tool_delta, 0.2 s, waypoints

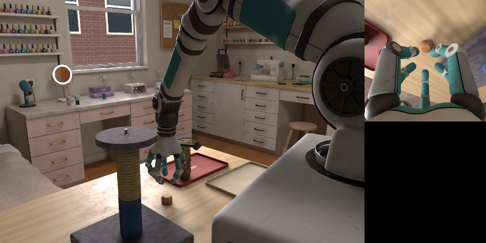R -55 421 925, -3 100 5, -88 0 -47, 46, tips 0 -33 145, 28 -9 144, 17 24 145, -17 24 145, -28 -9 144. Camera 519, 0 25 97, 100 1 0

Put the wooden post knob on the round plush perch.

R499498516501506499509t500498502i506498502m503505502r496505502l494498502
